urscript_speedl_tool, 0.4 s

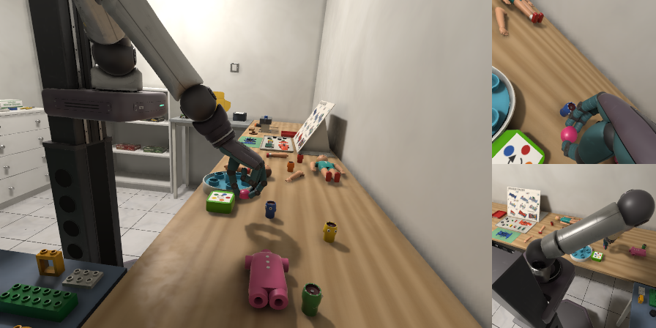R 13 245 575, 0 100 0, 100 0 3, 19, tips 15 28 124, 24 62 125, 6 61 125, -10 41 58, -21 41 53. Base. Camera 1116, 2 29 96, 100 -6 0

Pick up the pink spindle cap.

speedl(in_tool([0.223, -0.051, -0.049, 0.00, 0.00, 0.00]), a=5)
rq_move(246)
set_thumb([0.000, 0.000, 0.000])
set_index([0.000, 0.000, 0.000])
set_middle([0.000, 0.000, 0.000])
set_ring([-0.002, 0.002, -0.001])
set_little([0.000, 0.000, 0.000])
set_base([0.000, 0.000, 0.000])
